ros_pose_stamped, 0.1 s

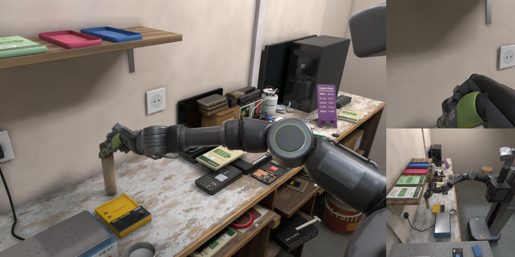R 764 47 922, 56 54 -63, 77 -62 15, 14, tips 17 29 116, 23 40 87, 8 77 118, -12 44 58, -25 42 54. Camera 51 399 1363, 64 -63 -44, -69 -72 2
pose: {position: {x: 0.7638, y: 0.0466, z: 0.9222}, orientation: {x: -0.799, y: -0.419, z: -0.413, w: 0.121}}
gripper: {position: 0.0136}
thumb: {thumb_x: 0.0166, thumb_y: 0.0287, thumb_z: 0.1156}
index: {index_x: 0.0226, index_y: 0.0395, index_z: 0.0874}
middle: {middle_x: 0.0080, middle_y: 0.0774, middle_z: 0.1183}
ring: {ring_x: -0.0117, ring_y: 0.0438, ring_z: 0.0575}
little: {little_x: -0.0255, little_y: 0.0423, little_z: 0.0537}

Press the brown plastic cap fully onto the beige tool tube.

pose: {position: {x: 0.7640, y: 0.0472, z: 0.9197}, orientation: {x: -0.800, y: -0.420, z: -0.413, w: 0.120}}
gripper: {position: 0.0202}
thumb: {thumb_x: 0.0226, thumb_y: 0.0237, thumb_z: 0.1156}
index: {index_x: 0.0219, index_y: 0.0384, index_z: 0.0880}
middle: {middle_x: 0.0070, middle_y: 0.0834, middle_z: 0.1183}
ring: {ring_x: -0.0118, ring_y: 0.0436, ring_z: 0.0574}
little: {little_x: -0.0254, little_y: 0.0424, little_z: 0.0540}
